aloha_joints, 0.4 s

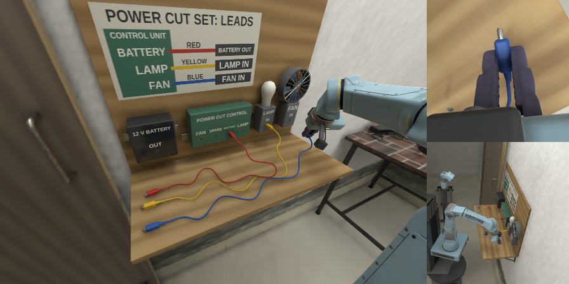R joints 72 15 66 93 -29 60 -20, 550 -143 969, 50 -2 -87, -3 -100 1, 12. Torso joints 248. Base. Head 1 32. Camera 29 186 1257, 85 1 -53, 1 -100 0
[1.262, 0.264, 1.159, 1.619, -0.505, 1.054, -0.346, 0.16, 0.248, 0.000, 0.000, 0.000, 0.013, 0.563]

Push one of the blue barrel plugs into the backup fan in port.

[1.208, 0.434, 1.266, 1.472, -0.582, 1.220, -0.690, 0.00, 0.249, 0.000, 0.000, 0.000, 0.013, 0.563]
